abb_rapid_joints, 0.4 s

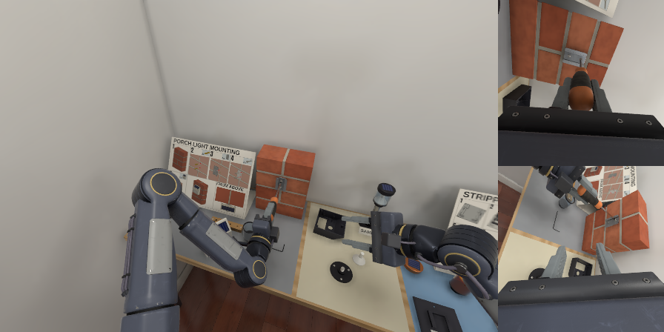R joints 56 79 114 115 100 -70 -60, 467 -101 285, 42 70 -58, 68 19 71, 48. L joints 21 59 36 129 0 -92 50, 544 119 201, 100 1 0, 0 17 98, 29. Torso joints 520. Base. Camera 54 28 749, 76 27 -59, 33 -94 0
T_ROB_R: MoveAbsJ [55.6,78.6,114.4,115.1,100.1,-70.0,-59.6], vmax, fine, tool0;
T_ROB_R: g_MoveTo 47.5;
T_ROB_L: MoveAbsJ [21.0,58.8,36.1,128.9,-0.1,-92.2,49.8], vmax, fine, tool0;
T_ROB_L: g_MoveTo 29.0;
Set_torso [519.9];
Set_base [0.0,0.0,0.0];

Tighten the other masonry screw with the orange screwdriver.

T_ROB_R: MoveAbsJ [55.6,78.6,114.4,115.1,100.1,-70.0,-59.7], vmax, fine, tool0;
T_ROB_L: MoveAbsJ [6.1,51.8,19.1,128.6,5.9,-90.5,12.5], vmax, fine, tool0;
T_ROB_L: g_MoveTo 0.0;
Set_base [0.2,0.0,0.0];
